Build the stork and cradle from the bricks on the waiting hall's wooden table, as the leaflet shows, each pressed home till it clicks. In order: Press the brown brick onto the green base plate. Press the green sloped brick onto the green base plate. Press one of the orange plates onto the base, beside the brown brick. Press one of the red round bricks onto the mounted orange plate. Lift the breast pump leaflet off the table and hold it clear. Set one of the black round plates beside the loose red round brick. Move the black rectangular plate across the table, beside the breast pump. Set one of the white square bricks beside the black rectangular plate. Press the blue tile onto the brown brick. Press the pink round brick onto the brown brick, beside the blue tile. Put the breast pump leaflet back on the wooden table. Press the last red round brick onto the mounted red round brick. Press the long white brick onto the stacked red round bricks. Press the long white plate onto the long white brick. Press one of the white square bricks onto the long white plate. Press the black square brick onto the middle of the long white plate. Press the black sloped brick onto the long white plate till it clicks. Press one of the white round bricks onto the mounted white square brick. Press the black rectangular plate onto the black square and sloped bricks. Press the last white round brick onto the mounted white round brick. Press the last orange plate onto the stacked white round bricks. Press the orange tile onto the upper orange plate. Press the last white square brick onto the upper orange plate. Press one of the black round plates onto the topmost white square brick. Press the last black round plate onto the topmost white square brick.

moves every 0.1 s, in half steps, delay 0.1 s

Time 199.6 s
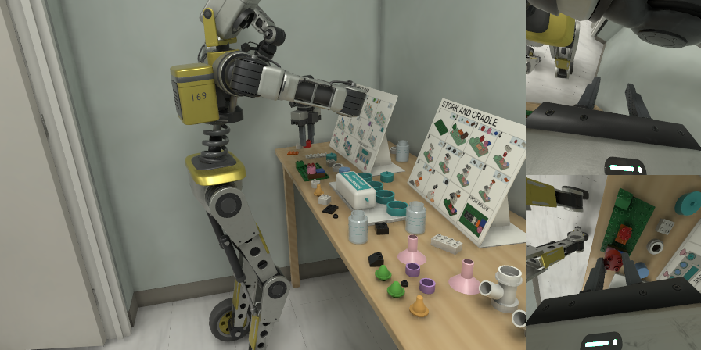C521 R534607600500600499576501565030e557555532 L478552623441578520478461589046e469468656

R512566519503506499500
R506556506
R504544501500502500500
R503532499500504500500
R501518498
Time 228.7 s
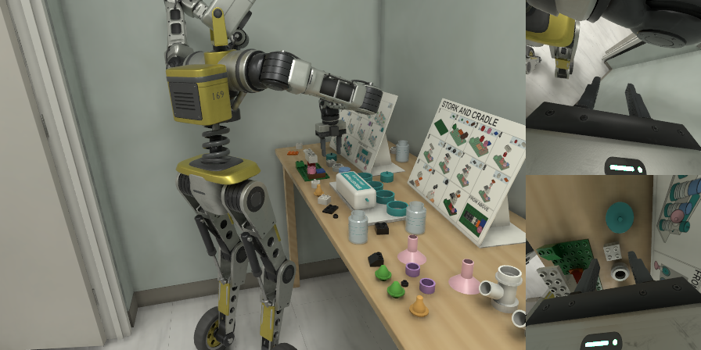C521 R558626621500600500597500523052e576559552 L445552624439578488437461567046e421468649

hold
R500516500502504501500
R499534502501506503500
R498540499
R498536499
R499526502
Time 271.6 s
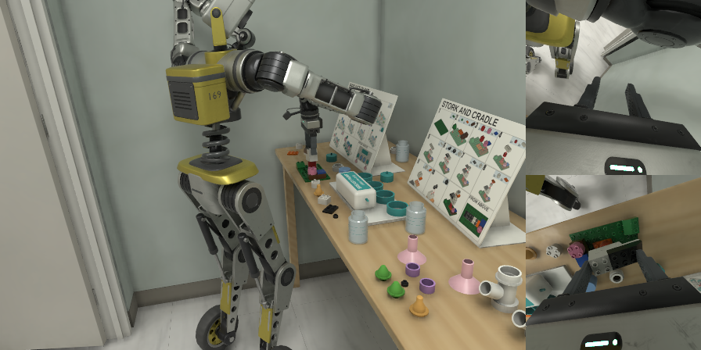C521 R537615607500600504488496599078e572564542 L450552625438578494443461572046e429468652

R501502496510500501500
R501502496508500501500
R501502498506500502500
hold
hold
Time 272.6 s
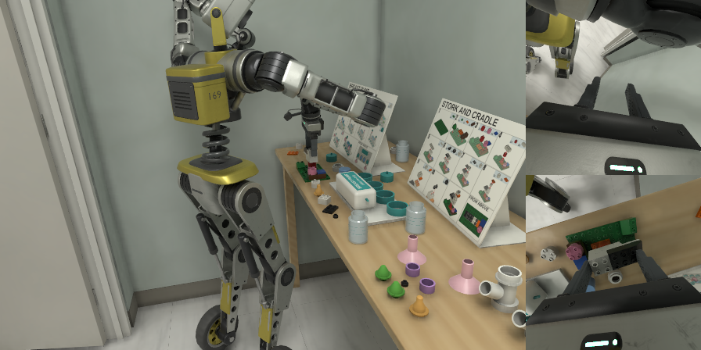C521 R537615606498599515488485598078e573564535 L450552625438578494443461572046e429468652

R501504496508500503500
R501506496510500501500
R499506497508500501500
R501506498506500502500
hold
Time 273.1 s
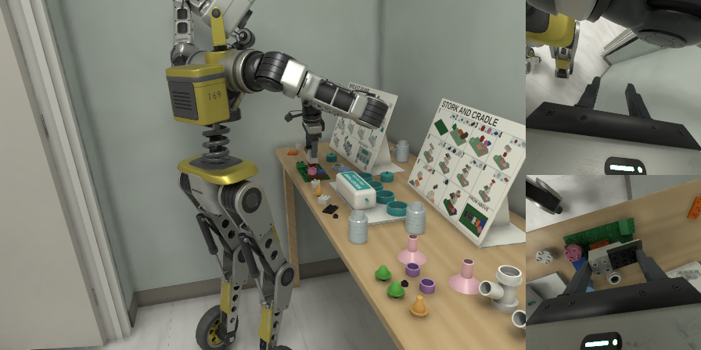C521 R537615605497597523488477597078e573564530 L450552625438578494443461572046e429468652

hold
hold
R500504500
R500500500
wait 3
R500500500500500500518
hold
hold
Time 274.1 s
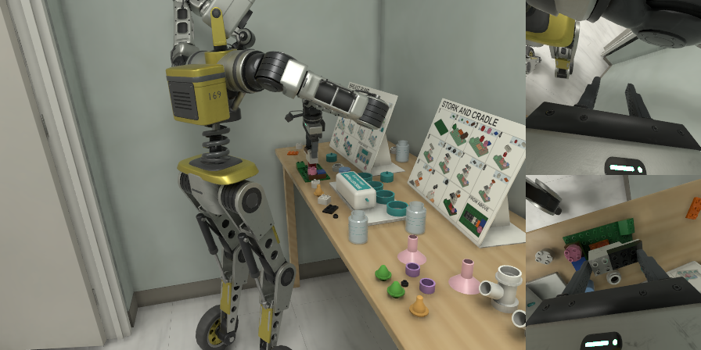C521 R537615605496597524488476596095e573564529 L450552625438578494443461572046e429468652

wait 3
R500496500498500499500
R500488500494500498500
R500480500488500498500
R500476500480500497500
R499478497478500497500
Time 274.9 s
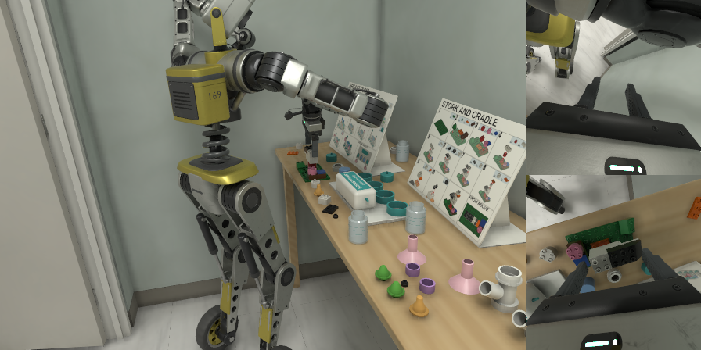C521 R537613605497598519488481597096e573563532 L450552625438578494443461572046e429468652

R499482496478500497500
R500486494482500498500
R500492494487500500500
R499496496494500500500
hold
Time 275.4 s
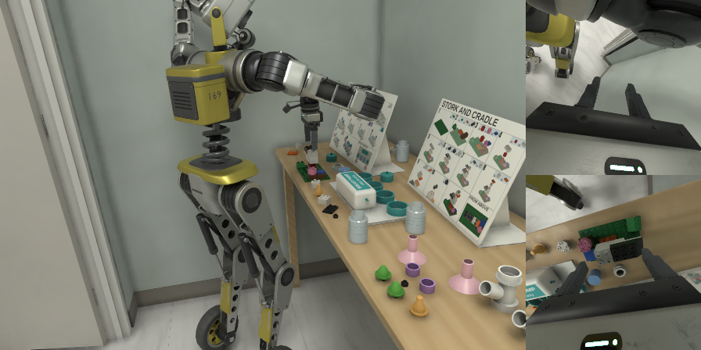C521 R537608604499600502488498599096e574561541 L450552625438578494443461572046e429468652

R500500500498500499500
hold
hold
hold
R501504498500500500460
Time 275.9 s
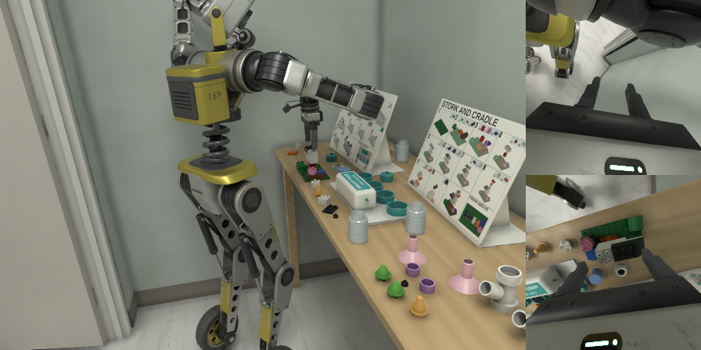C521 R537608604500600500488500599096e574561542 L450552625438578494443461572046e429468652

R501508498500500500460
R501506498500500500460
R500502500500500500460
R500500500500500500460
R500500500500500500474
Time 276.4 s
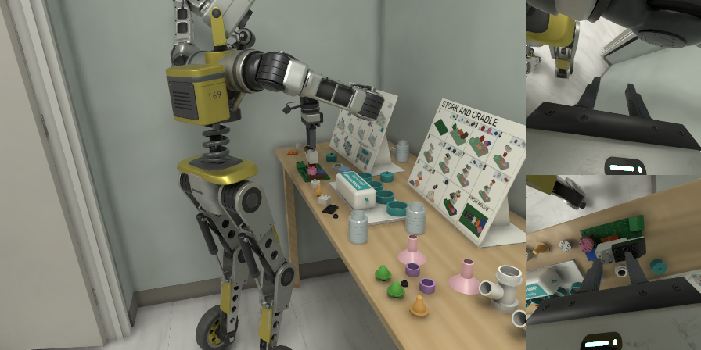C521 R537609604500600500488500599026e574561542 L450552625438578494443461572046e429468652

hold
hold
hold
hold
R500508500
R500516500
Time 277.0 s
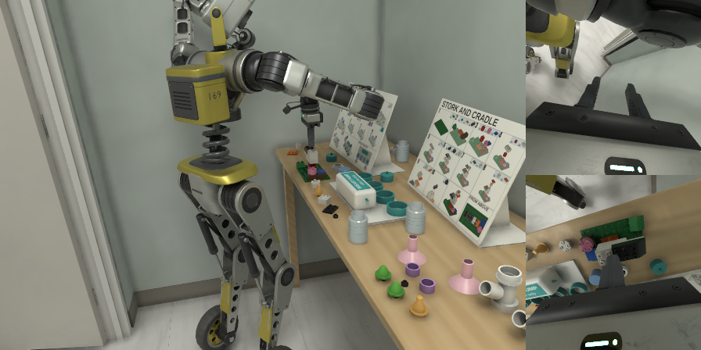C521 R537609604500600500488500599000e574561542 L450552625438578494443461572046e429468652

R500516500
R501512498
R501512498
R501514496
R499518496
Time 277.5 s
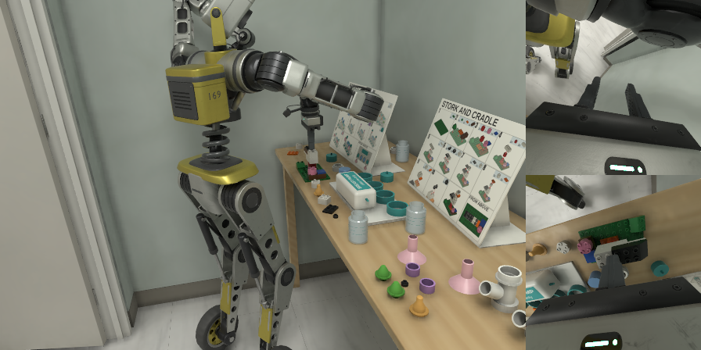C521 R537612604500600500488500599000e573562541 L450552625438578494443461572046e429468652

R500520494
R500522494497500501500
R500526494496500501500
hold
hold
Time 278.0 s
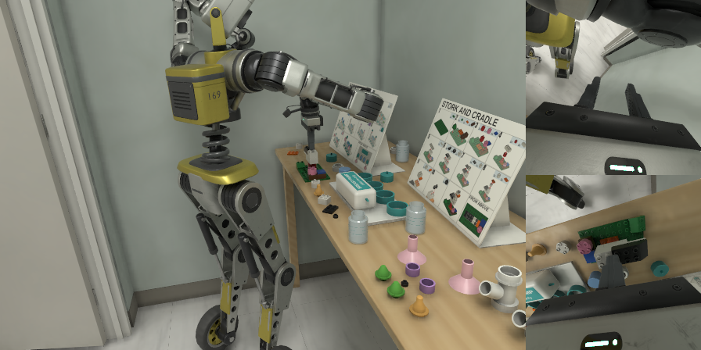C521 R537612604500600501488500599000e573563541 L450552625438579494443461572046e429468652

R500518494
R501512496497500501500
R501506498
R500500500500500500500
R500492500
R502484501
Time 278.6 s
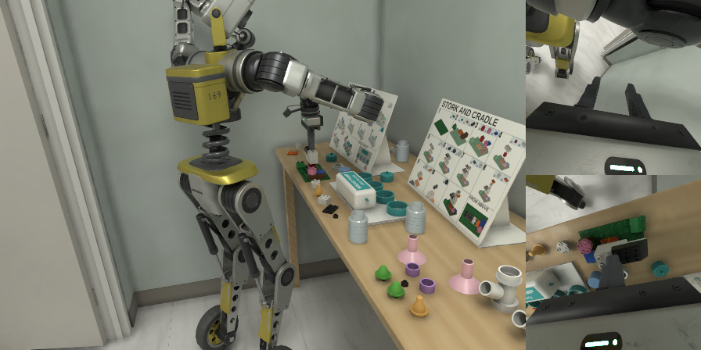C521 R537612604500600500488500599000e573563541 L450552625438578494443461572046e429468652

R502480501
R500482500
hold
hold
R500500500
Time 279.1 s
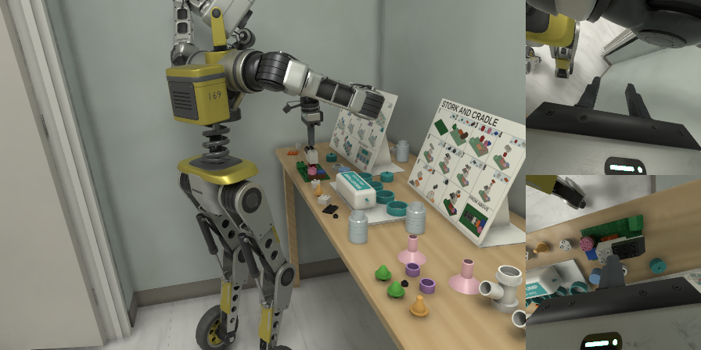C521 R537608604500600500488500599000e574561542 L450551625438578494443461572046e429468652

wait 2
R499510508502500501540
R497518516504500501540
R496514511502500501540
R499504504500500500536
hold
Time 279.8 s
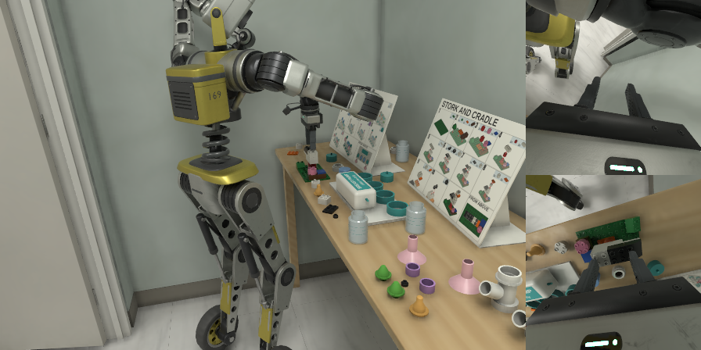C521 R537611606499600502488498599059e573562543 L450552625438578494443461572046e429468652

R500500500
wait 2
R500506500
R500512500501498498500
R500512500
R500508500498500499500
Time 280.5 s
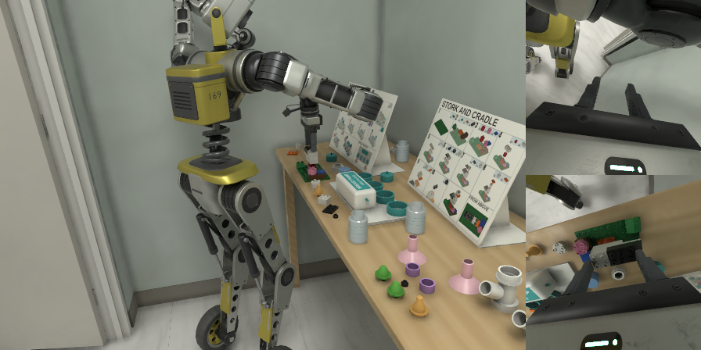C521 R537612606500600502487498599076e573562543 L450552625438578494443461572046e429468652

R502508501
R500508500
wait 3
R501510498
R499514497
R499518496497500501500
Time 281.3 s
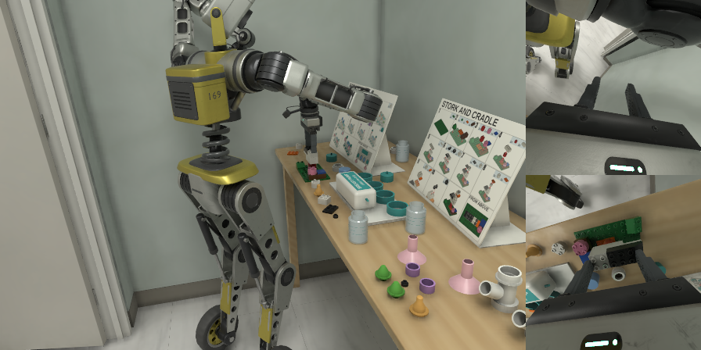C521 R537613606500600501487499599076e573563543 L450552625438578494443461572046e429468652

R499520496
R500524494496500501500
R500526494
R499528491
R499530491
hold
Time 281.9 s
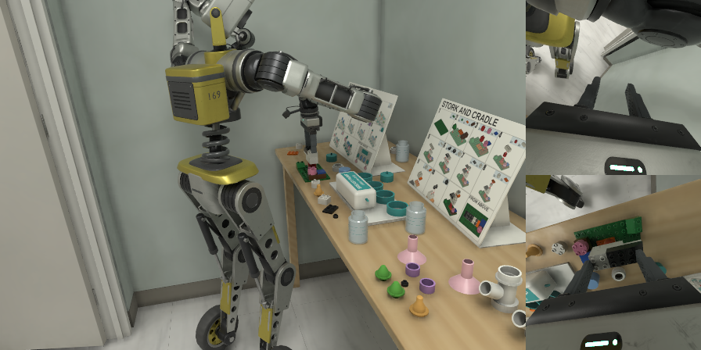C521 R537613606501600500487500599077e572563543 L450552625438578494443461572046e429468652

R500528494
R499518496497500501500
R501506498499500502500
R501496498
R500490500500500500500
R500488500
hold
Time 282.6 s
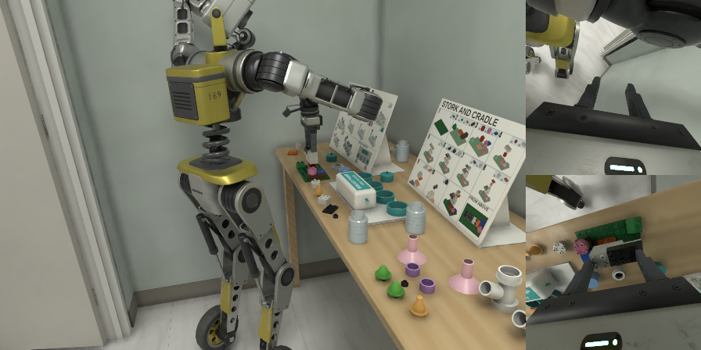C521 R537612606500600500487500599076e573563543 L450551625438578494443461572046e429468652

R500500500
hold
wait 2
R500478500500502500476
R500458500500504500500
R500452500500506500500
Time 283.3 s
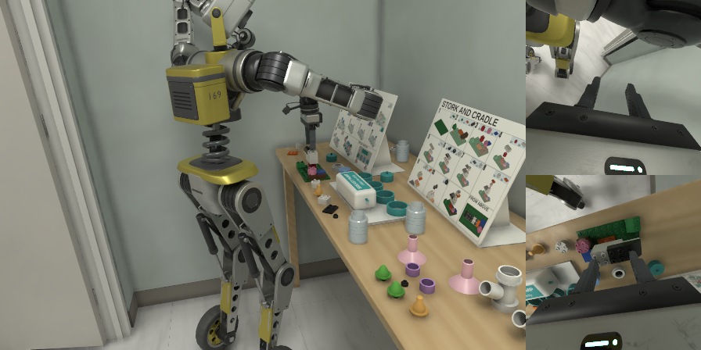C521 R537608606500600500488500599052e573562544 L450551625438578494443461572046e429468652

R500460500500506500500
R500478500
hold
hold
hold
B500500496
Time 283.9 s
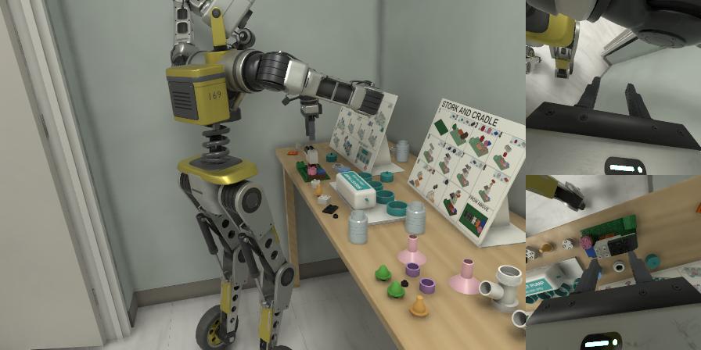C521 R537602606500600500491500600052e574558545 L450552625438578494443461572046e429468652

R500500500 B500500485
B500500470
R503500499 B500500455
B500500443
R501500498 L503500499 B500500434
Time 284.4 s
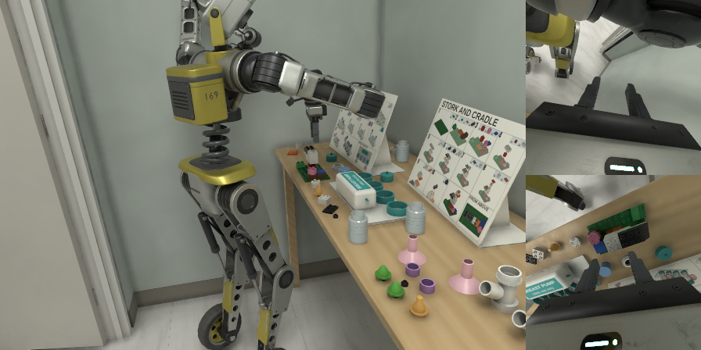C521 R541602597500600500502500600052e572558536 L457552626438578500451461578046e436468654

B500500431
R501500498500502500500 B500500431
B500500436
B500500444
R499502502 B500500456
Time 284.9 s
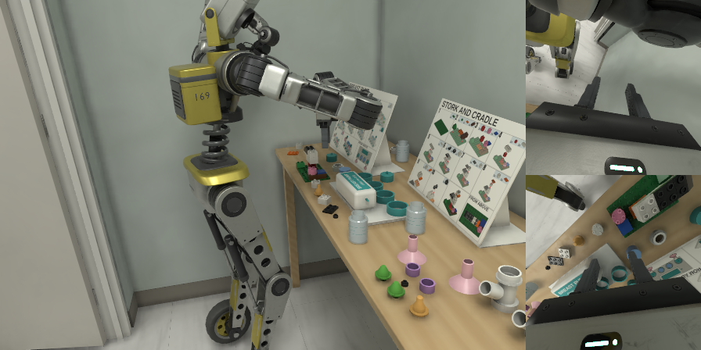C521 R548602576500600500527500596052e562558508 L473551624440578516472461588046e460468657

L499500502 B500500470
R499500502 B500500486
R499500502500498500500 L497500501
hold
hold
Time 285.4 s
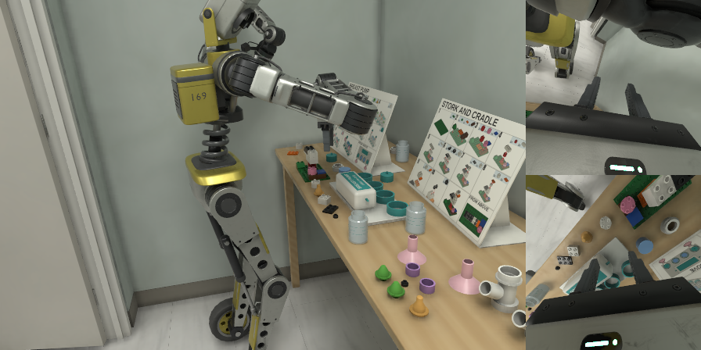C521 R548602569500600500534500594052e556558498 L478551623441578520478461589046e469468656

hold
R485532501500512500500
R469564504500524500500
R459582507500530500500
R458586506500532500500
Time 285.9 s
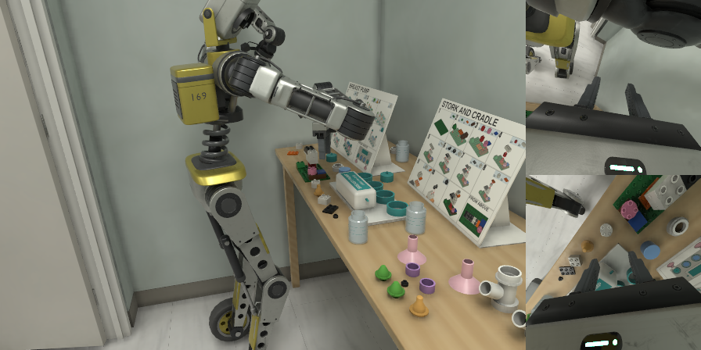C521 R544611570500600500544500590052e555562499 L478551623441578520478461589046e469468656

R463576504500530500500
R472556501500522500500
R484530499502512501500
hold
R500500500500500500500
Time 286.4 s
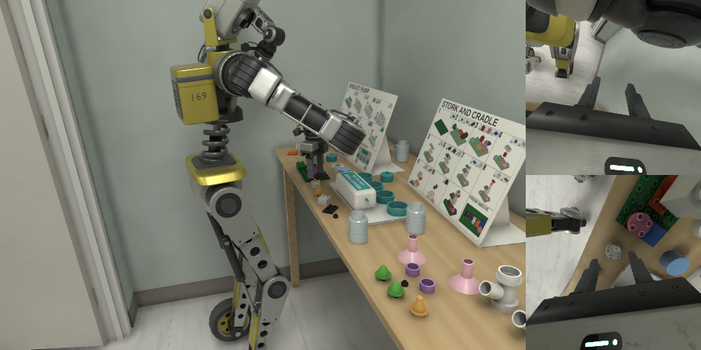C521 R536626570500600500561500579052e549572499 L478551623441578520478461589046e469468656

R502500501
hold
hold
R499516502
R499532504
R497538503
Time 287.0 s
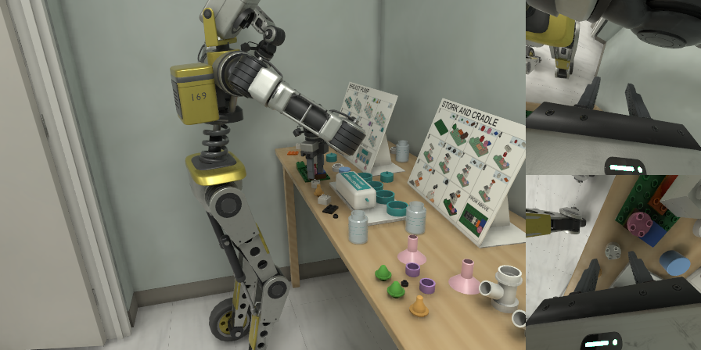C521 R537627571500600500561500579052e549573499 L478551623441578520478461589046e469468656

R499536502
R500526500
R501516498
hold
R500502500
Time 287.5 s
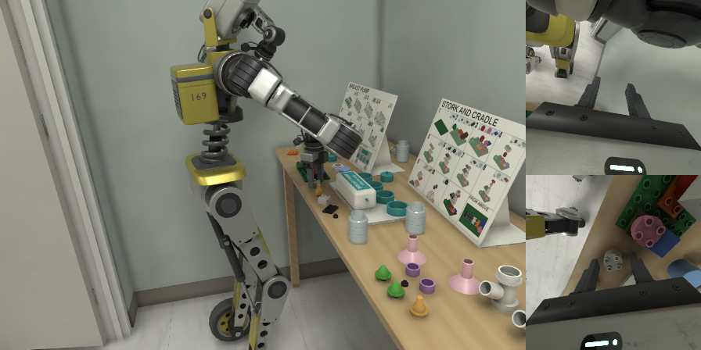C521 R536635571500600500561500579052e547575500 L478551623441578520478461589046e469468656

hold
hold
R500500500500500500460
R500500500500500500460
R500500500500500500463
hold
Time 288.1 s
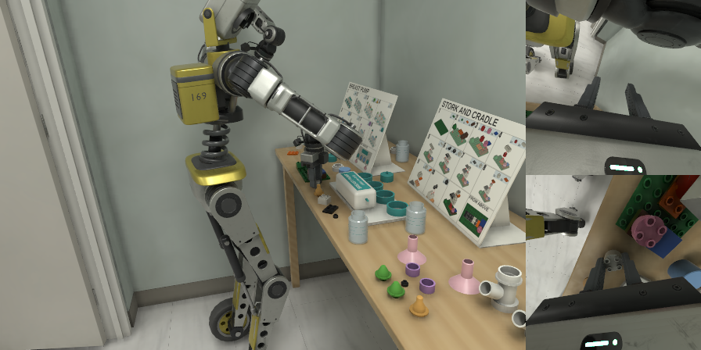C521 R536635571500600500561500579030e547575500 L478551623441578520478461589046e469468656

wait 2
R500468500500506500500
R501436504500518500500
R500416517500546500500
R496412535500574500500
R497422558500586500500e522482571
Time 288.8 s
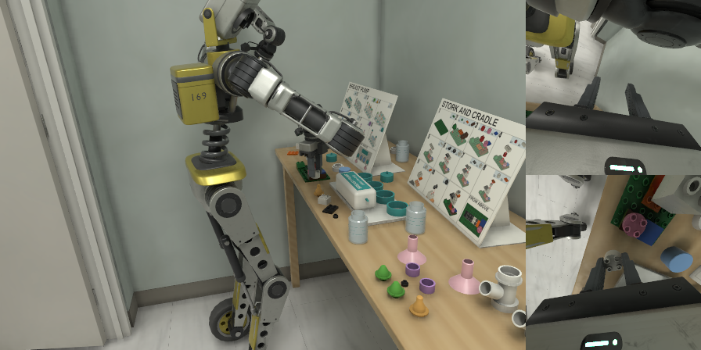C521 R536624572500600501574500567030e549573501 L478551623441578520478461589046e469468656

R496442577499582502500e533458588
R497462582499558502500e527456588
R499478576500530500500e509474577
R502488562501512498500
R504494548
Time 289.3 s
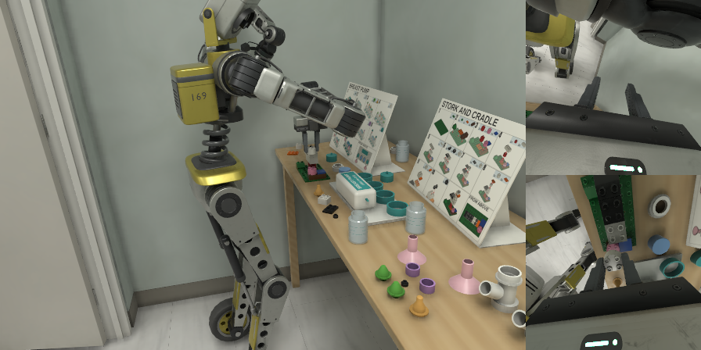C521 R535610591500600500599500514030e554566522 L478551623441578520478461589046e469468656

R510500533
R512506521
R507506509
hold
hold
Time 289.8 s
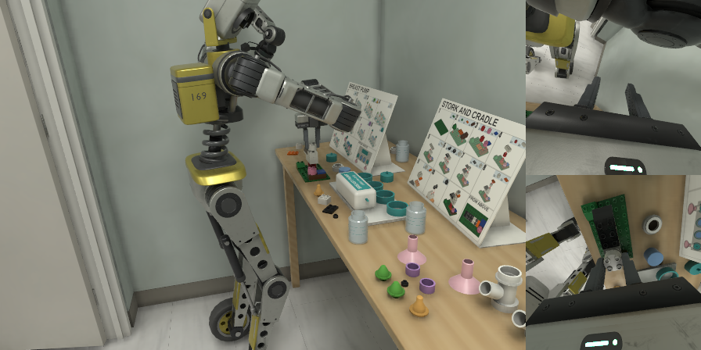C521 R537610600500600500599500513030e553565530 L478551623441578520478461589046e469468656

R500500500
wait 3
R500502500
R500504500
R500506500
R500506500
R500508500
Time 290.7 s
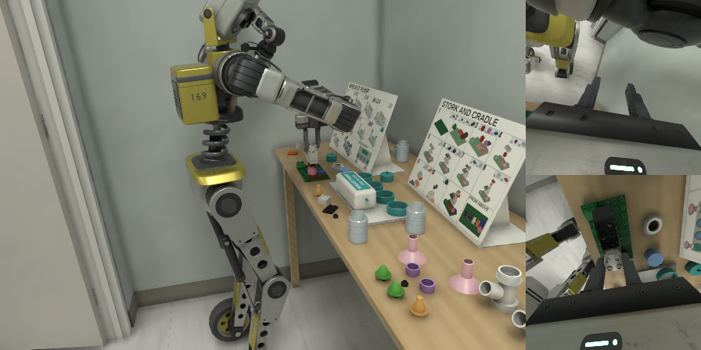C521 R537610600500600500599500513030e553565530 L478551623441578520478461589046e469468656

R501510498
R501514498499500502500
R499518497
R499518497
R499516497
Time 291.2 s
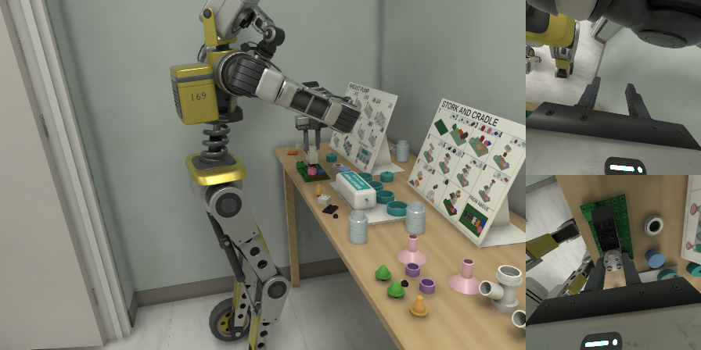C521 R537611600500600501599500513030e553565529 L477551623441578520478461589046e469468656

hold
hold
R501508498
R501502498
R500500500
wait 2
R500500500500500500516
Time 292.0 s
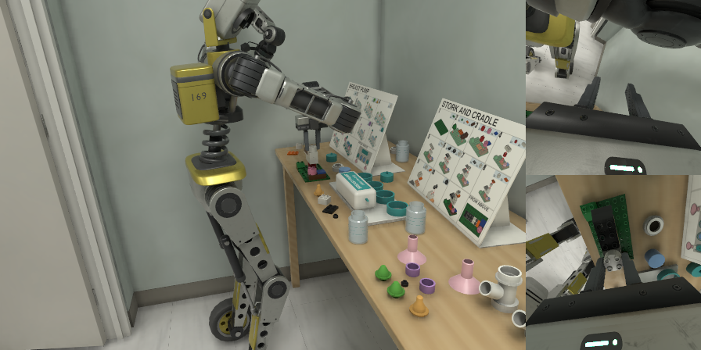C521 R537611600500600500599500513030e553565529 L478551623441578520478461589046e469468656

hold
hold
hold
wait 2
R497470497500500500506
R491438490e523452500
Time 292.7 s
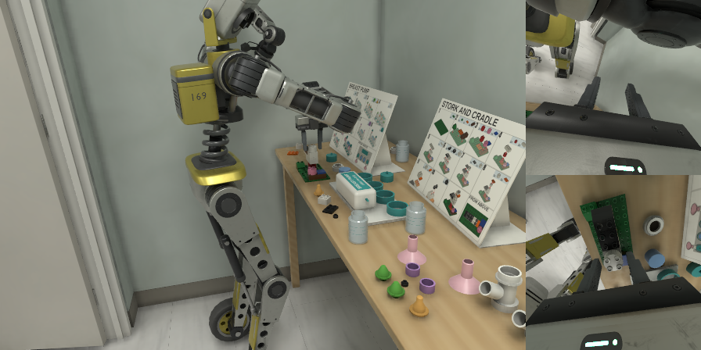C521 R537611600500600500599500513046e553565529 L478551623441578520478461589046e469468656

R476420472500504500500e537422490
R466422450500510500500e536418475
R489446422500516500500e528446438
R524476400499522502500
R557498397499524502500
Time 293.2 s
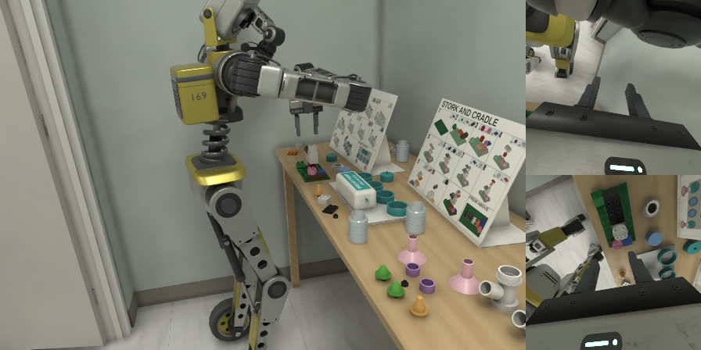C521 R533594589501600501600499506052e561550523 L477552624441578520478461589046e469468656

R574510403497524501500
R580506405497522501500
R580498405498522499500
R575488401500522500500
R565484400500524500500
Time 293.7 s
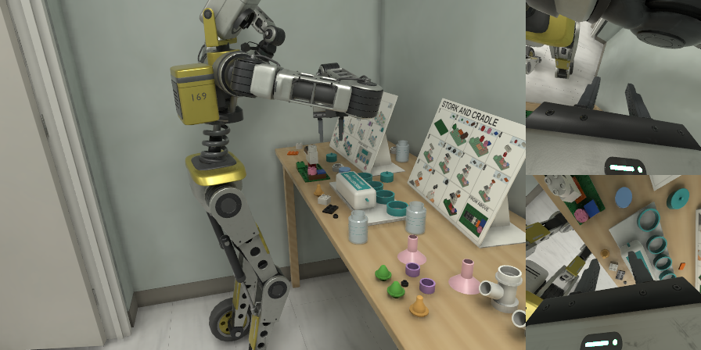C521 R552594562500600501599500484052e558547491 L478551623441578520478461589046e469468656

R529500398498524499500
R485522402498522499500
R445544421498522499500
R420560443500522500500
R417574452500522500500
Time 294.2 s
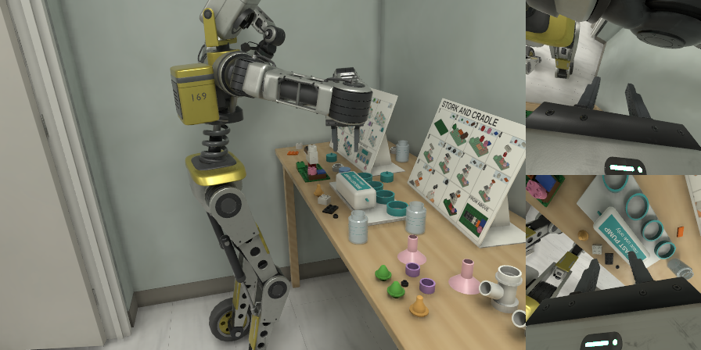C521 R555597537500600500593500463052e544544465 L478551623441578520478461589046e469468656

R429582454500522500500
R457586460499520502500
R485582465499518502500
R504570472500514500500
R510554478500510500500
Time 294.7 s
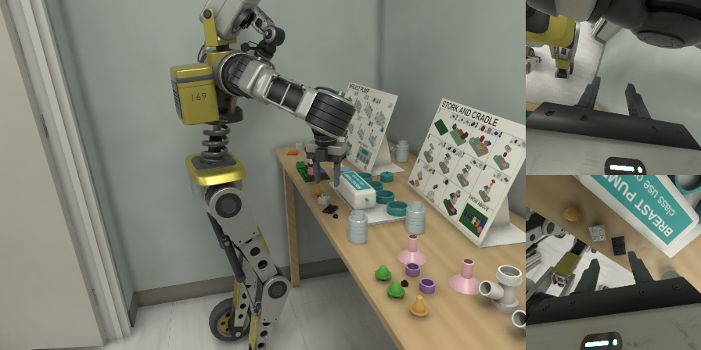C521 R540619525500600500584500446052e532547455 L478551623441578520478461589046e469468656

R508530488500506500500
hold
hold
hold
hold
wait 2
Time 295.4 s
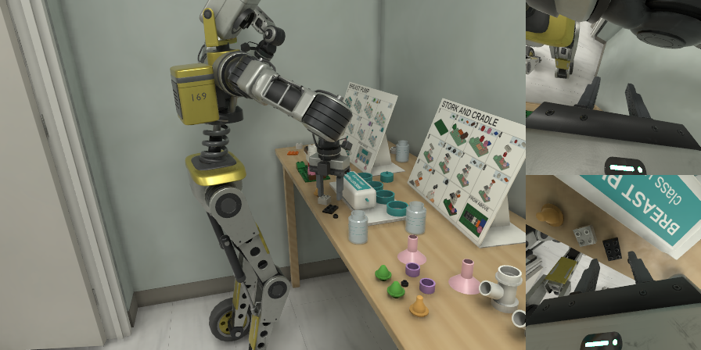C521 R541626522500600500581500442052e531548454 L478551623441578520478461589046e469468656

hold
R501500503
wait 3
R500514500
R498528499
R498534499
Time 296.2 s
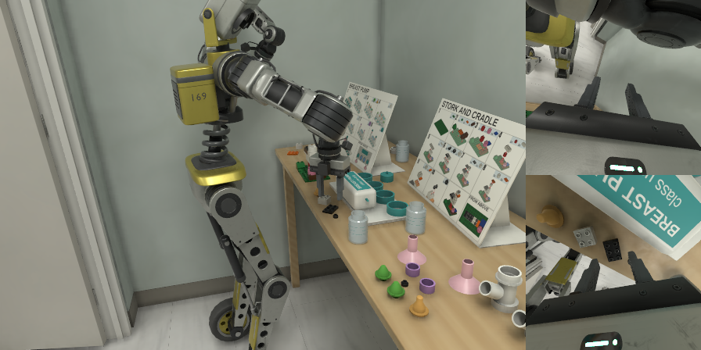C521 R541627522500600500581500442052e531548455 L478551623441578520478461589046e469468656

R500532500498502499500
R500528500
R498526499500500500500
R500518500
R500510500
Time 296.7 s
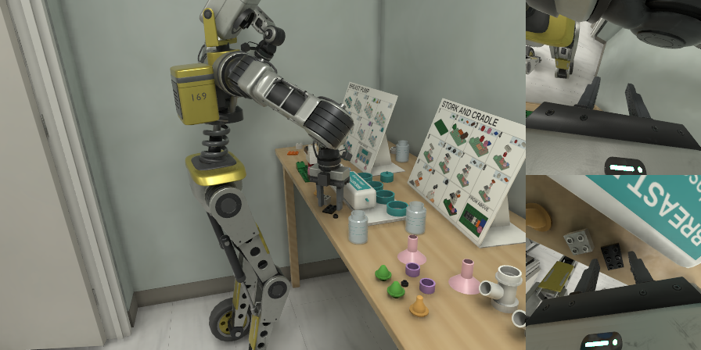C521 R541635522500600500581500441052e532552457 L478551623441578520478461589046e469468656

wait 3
R500500500500500500460
R500500500500500500460
R500500500500500500460
hold
R500500500500500500460
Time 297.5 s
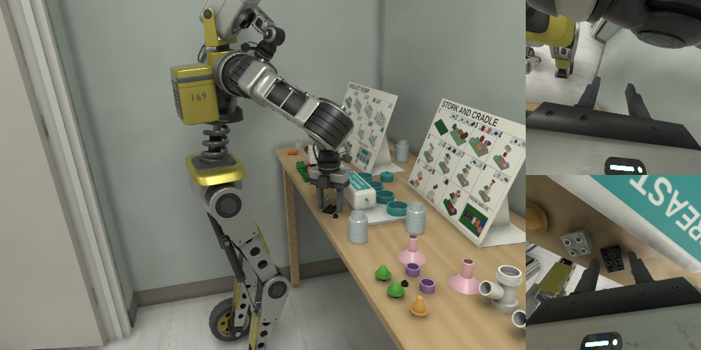C521 R541637522500600500581500441050e532553457 L478551623441578520478461589046e469468656

R500500500500500500490
R500500500500500500490
R500500500500500500490
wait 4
R500468500
R501432503
R505406510
